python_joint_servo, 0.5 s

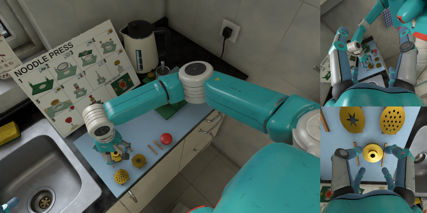R joints 69 24 -70 80 71 -86 26, 477 -67 63, 1 -1 -100, 75 66 0, 66, tips 0 -40 123, 39 0 123, 0 40 123, -40 0 123. L joints 28 42 0 109 -51 85 -120, 365 188 341, -22 -97 -14, -93 16 34, 126, tips 0 73 123, 73 0 123, 0 -73 123, -73 0 123. Torso joints 495. Base. Camera 158 40 771, 37 -41 -83, -76 -65 -1
right.servo_j([1.209, 0.419, -1.229, 1.389, 1.247, -1.501, 0.453])
right.gripper.move(0.066)
right.move_thumb(0.000, -0.040, 0.123)
right.move_index(0.039, 0.000, 0.123)
right.move_middle(0.000, 0.040, 0.123)
right.move_ring(-0.040, 0.000, 0.123)
left.servo_j([0.487, 0.731, -0.003, 1.908, -0.897, 1.479, -2.094])
left.gripper.move(0.126)
left.move_thumb(0.000, 0.073, 0.123)
left.move_index(0.073, 0.000, 0.123)
left.move_middle(0.000, -0.073, 0.123)
left.move_ring(-0.073, 0.000, 0.123)
torso.move(0.495)
base.move(0.000, 0.000, 0.000)

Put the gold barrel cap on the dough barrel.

right.servo_j([1.184, 0.409, -1.242, 1.360, 1.224, -1.472, 0.436])
right.gripper.move(0.067)
